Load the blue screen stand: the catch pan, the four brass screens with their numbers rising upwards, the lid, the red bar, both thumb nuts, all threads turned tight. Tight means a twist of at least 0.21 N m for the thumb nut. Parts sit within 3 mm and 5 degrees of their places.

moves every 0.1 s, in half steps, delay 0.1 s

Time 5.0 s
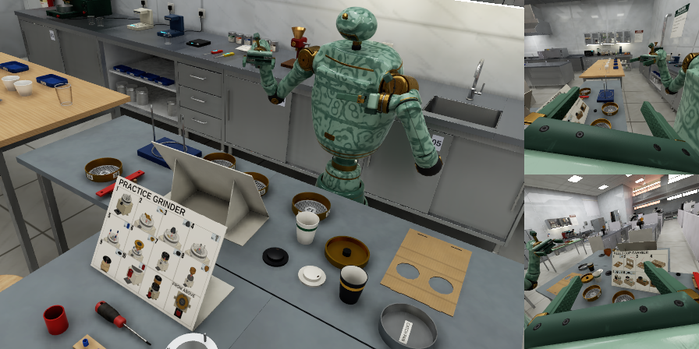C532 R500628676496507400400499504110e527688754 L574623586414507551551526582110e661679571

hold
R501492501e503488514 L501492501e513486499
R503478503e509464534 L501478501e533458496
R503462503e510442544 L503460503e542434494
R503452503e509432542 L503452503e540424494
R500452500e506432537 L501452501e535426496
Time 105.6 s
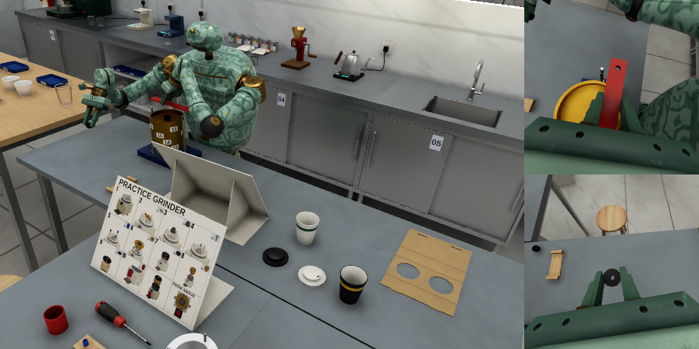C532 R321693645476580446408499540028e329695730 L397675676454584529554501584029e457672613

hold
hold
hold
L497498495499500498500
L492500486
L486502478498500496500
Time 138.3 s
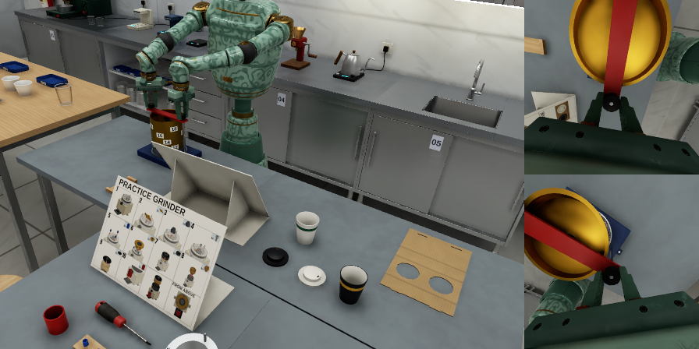C532 R381682679499600501401500484029e386627750 L421682652500600499565500576028e486616683

R498500501498598501500 L500500500500598500500e500500500
R498500501498610501500e493494499 L500500500500608500500
R498500501500612500500 L500500500500610500500
R498500501500610500500 L500500500500610500500
R498500501500608500500 L500500500500608500500
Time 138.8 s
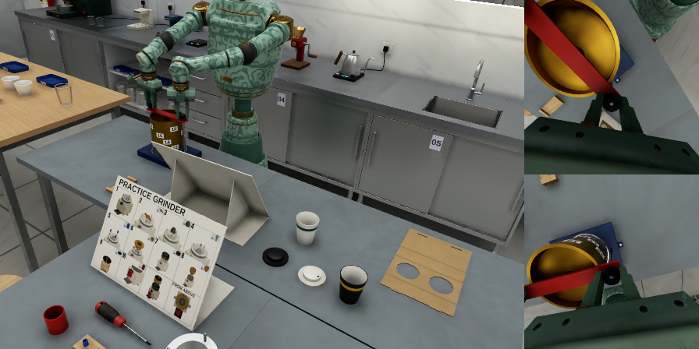C532 R381682679499600501426499567029e385626750 L422682652501600499600499496028e486616683

R498500501500608500500 L500500500501608502500
R498500501498610501500 L498500501501610502500
R498500501498610501500 L498498501500608500500
R498500501500610500500 L498498501501608502500
R498500501500608500500 L498498501501610502500
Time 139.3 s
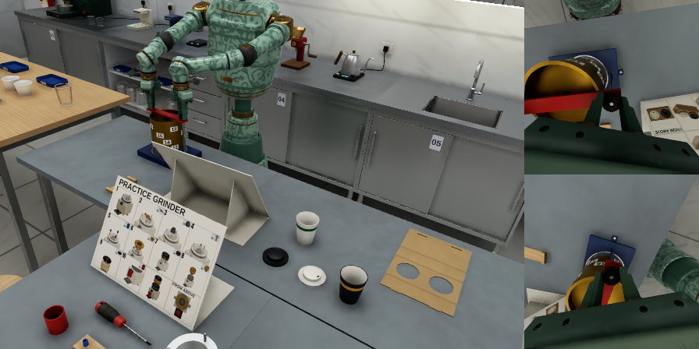C532 R381682679499600501525499597029e385626750 L422682652501600499544499410028e486619684

R498500501498608501500 L498498501501610502500e500500500
R498500501498610501500 L498498501501610502500
R498500501498610501500e494492501 L498498501501608502500
R499500503498610501500 L498498501501608502500
R499500503498610501500 L498498501501610502500
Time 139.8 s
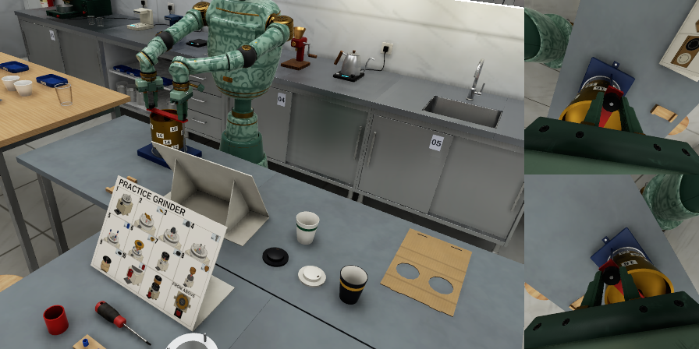C532 R381682678499600501591500542029e385625750 L422682652501600499457500409028e486620684

R499500503500608500500 L498498501501610502500
R499500503501610502500 L498498501501610502500
R499500503501608502500 L498498501500608500500
R499500503500608500500 L498498501500608500500e500498500
R499500503499608503500 L498498501501610502500
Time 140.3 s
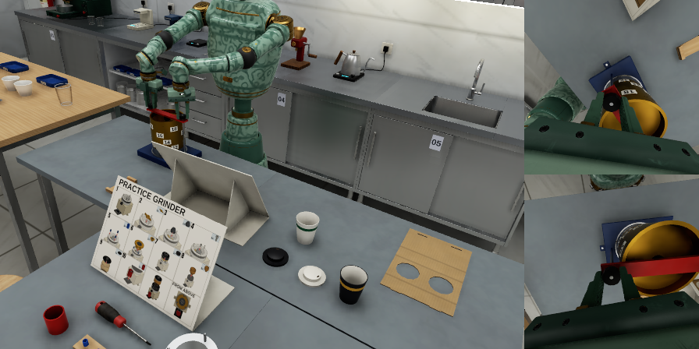C532 R381682678499600501580501440029e384624750 L422682652501600499400501495028e486622685

R499500503501610502500 L499498503500610500500
R499500503500608500500 L499498503500608500500
R499500503500610500500e496492500 L499498503501608502500
R499500503500610500500 L499498503500610500500
R501500502499606503500 L500498500500606500500
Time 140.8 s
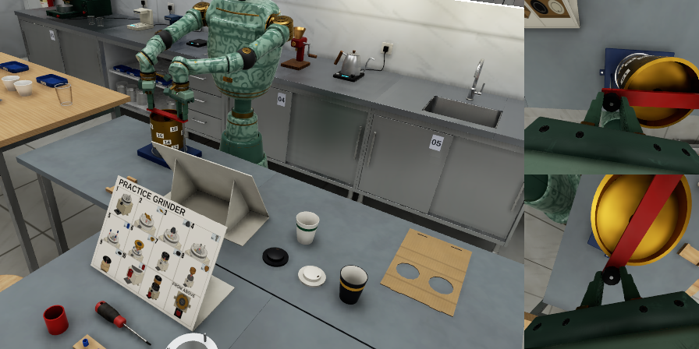C532 R381682679500600501493501400029e384623750 L421682652501600499441501581028e486623685

R501500502499588503500 L500498500501590502500
R501500502500566500500 L500498500500568500500
R501500502500538500500 L500498500500538500500
hold
hold
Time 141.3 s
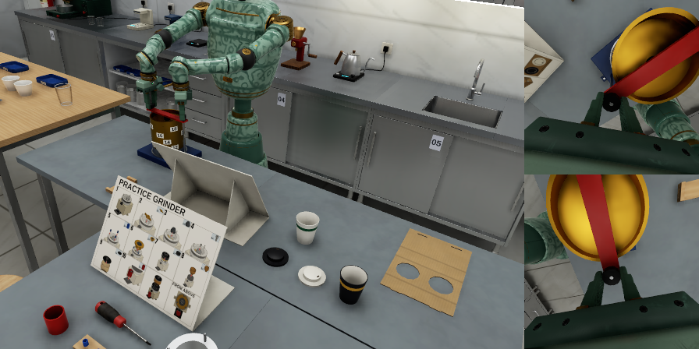C532 R381682679499600501445501416029e384623750 L421682652501600499488501599028e485623686

hold
R501500502500476500510 L500498500501474502510
R501500502500448500509 L500498500500448500500e504490498
R501500502500420500500 L500498500500420500500
R501500502500400500500 L501498502500400500500
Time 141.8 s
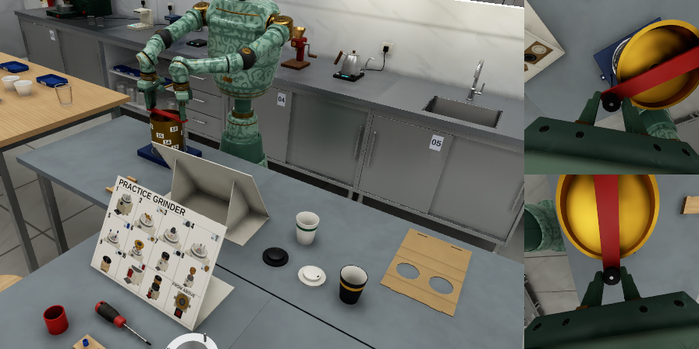C532 R381682679499600501466501406029e384623750 L421682652501600499465501594038e486623685

R501500502500392500500 L501500502500392500500
R500498500502390499500 L501500502500392500500
R500498500502392499500 L500498500500392500500
R500498500500390500500 L500498500500390500500
R501500502500390500500 L501498502500390500500
